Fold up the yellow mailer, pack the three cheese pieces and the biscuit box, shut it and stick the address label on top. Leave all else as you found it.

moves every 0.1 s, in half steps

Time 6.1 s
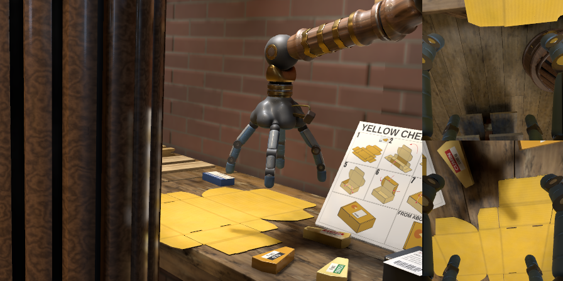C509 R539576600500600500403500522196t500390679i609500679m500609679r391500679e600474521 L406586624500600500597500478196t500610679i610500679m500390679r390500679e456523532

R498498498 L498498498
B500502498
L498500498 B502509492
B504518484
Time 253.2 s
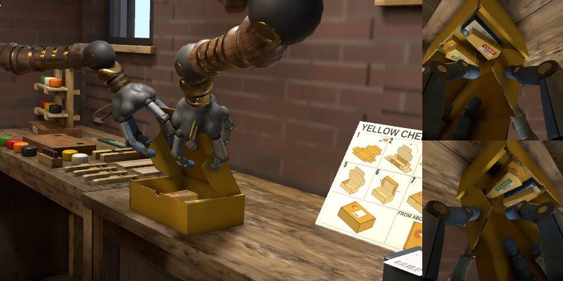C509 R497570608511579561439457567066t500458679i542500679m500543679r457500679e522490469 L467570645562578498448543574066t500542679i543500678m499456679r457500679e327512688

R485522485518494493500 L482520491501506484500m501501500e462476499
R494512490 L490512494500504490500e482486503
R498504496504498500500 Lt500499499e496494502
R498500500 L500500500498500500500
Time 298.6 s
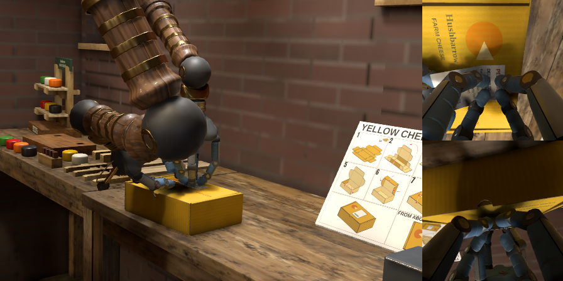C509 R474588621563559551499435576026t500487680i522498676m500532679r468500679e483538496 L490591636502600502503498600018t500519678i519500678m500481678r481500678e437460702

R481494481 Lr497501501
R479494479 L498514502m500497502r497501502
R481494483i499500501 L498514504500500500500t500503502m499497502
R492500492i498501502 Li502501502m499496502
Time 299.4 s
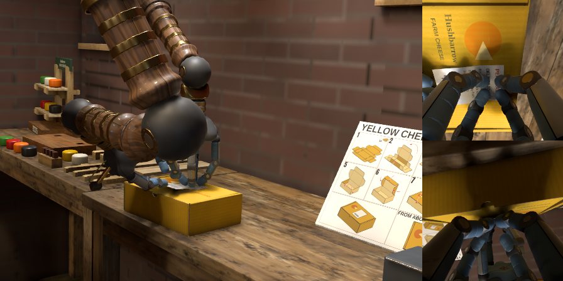C509 R471587617563559551499435576024t500489679i520500679m500532679r468500679e484537495 L490591635501600501504499600018t500518678i520499679m501481679r481501678e436461702

Lt500505502i502502502r496500502
hold
R498498500 Lm498495502r495500502
Lt500505503
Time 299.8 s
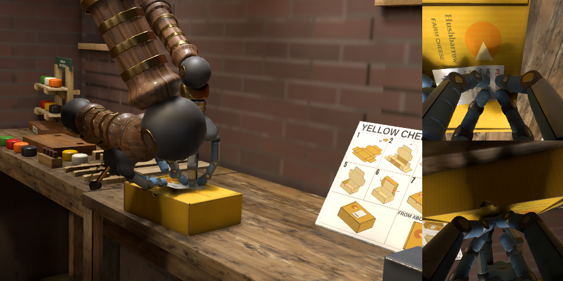C509 R470587618563559551499435576024t500489679i520500679m500532679r468500679e483537496 L489591635501600501504499600019t500519678i519499679m500480679r481500678e437461702

hold
R500500500
Li503503502
R496500498 Lr496500503
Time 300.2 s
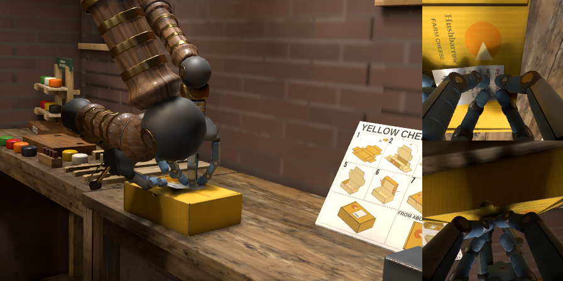C509 R470587618563559551499435576024t500489679i520500679m500532679r468500679e483538496 L489591635501600501504499600019t500519679i519499679m500480679r480500679e437461702

R492498494 Lt500506503
R488498488
R485498485 Li504503501r496499502
R481496483
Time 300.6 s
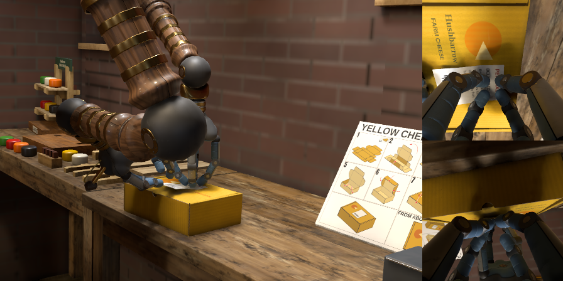C509 R468587615563559551499435576024t500489679i520500679m500532679r468500679e484537495 L490591635502600501503499600020t500519679i520500679m499479679r481500679e437461702

R479496483 Li504504501
R481496483 Li503502501
R481498481 Lm500498501r495499502
R483498483e494504492 Lt500506502
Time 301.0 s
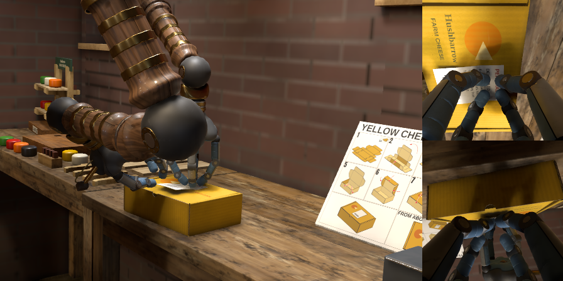C509 R463586611563559551499435576024t500489679i520500679m500532679r468500679e484537494 L490591635502600501503499600020t500519679i521502679m499479679r480500679e436461702

R483498487 Li502500501
R488498490
Lt500506503
Lt500506503i502499501m500499501
Lr495498502
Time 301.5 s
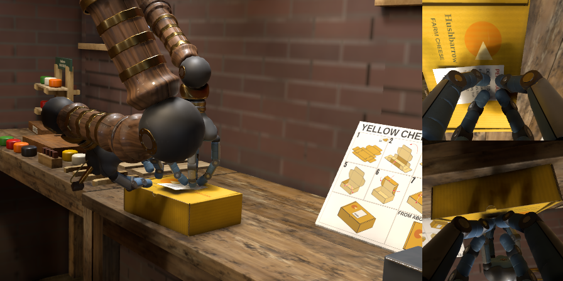C509 R462586610563559551499435576024t500489679i520500679m500532679r468500679e483538493 L490591635502600501503499600021t500520678i521502679m499479679r480500679e436461702

Li501499501m501499501
Li501498501
hold
R500500498 Lm501500501
Li501497501
hold
Li501497501r496498503
Lt500506503m502500501
R500500498t500489500i503500500m500490500r509500500 L498514502
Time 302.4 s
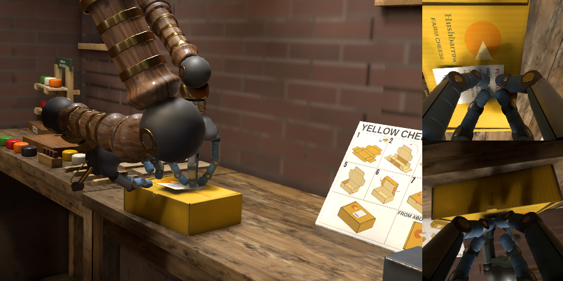C509 R462586609563559551499435576024t500489679i520500679m500532679r468500679e483538493 L490591635502600501503499600021t500520679i520500679m500480679r480500679e436461702

R500494490496496500500t500483501i508500500m500496500r504500500 L496502502
R503488476492492500500t500481501i514500500m500503500r497500500 L492488498i500498501
R509478460486486501500t500481500i517500500m500512499r488500499e560460488 L477478479t500504502i499500500e504486500
R516470445482482501500t500481500i519500500m500517500r483500500e586438489 L458474459t500498499i499501499m499501499r501501499e506488498
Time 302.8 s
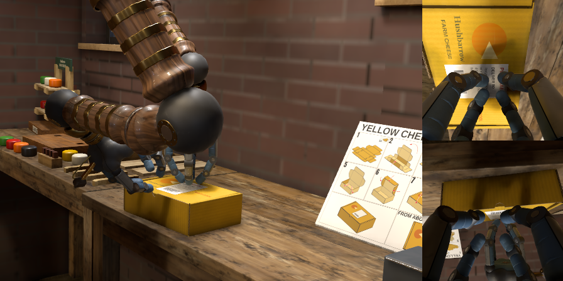C509 R463584605559562551494440580044t500469679i531500679m500532679r468500679e490533491 L488589634501600501503499600027t500525681i521498680m501479680r476498681e436459702

R538464439480482505500t500481499i519500500m500519500r481500500e591422471 L448482448t500495498r503502498e504500496
R564464438482488509500t500481500i520500500m500520500r481500500 L446496450r504502498e504514494
R580470443484494511500t500484500i518500500m500517500r483500500 L463514465i500501500
R588474449488498510500i512500500 L481526483t500498499
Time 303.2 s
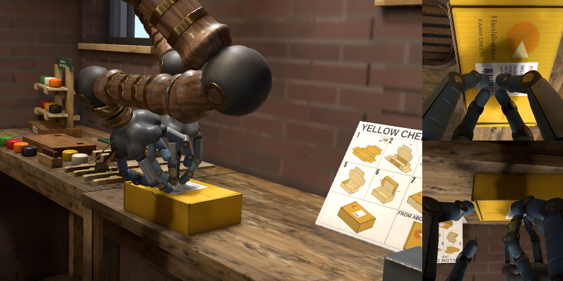C509 R477576590550573547489451587093t500443679i556500679m500556679r444500679e508516481 L478588624502600501503499600021t500521680i520500679m500481679r480500679e437461701

R590474453490500510500m500506500 L492528494
R592474455490500510500 L496524498
R590476455488500510500 L498514500
R588476455488500510500 L496512500r499500500
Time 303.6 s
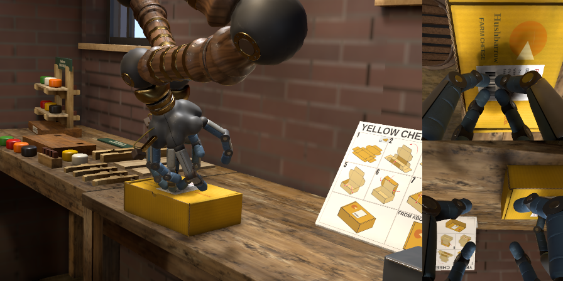C509 R497571580544580541493458590099t500441679i560500679m500559679r441500679e517495466 L477591624502600501503498600019t500519679i520500679m500481679r481500679e437464701

R583476459490500510500 Lt500501500
R575478463492502508500 Lm499499500
R557484472494500506500
R537490483496500504500e514450487 Lt500501501r499499501
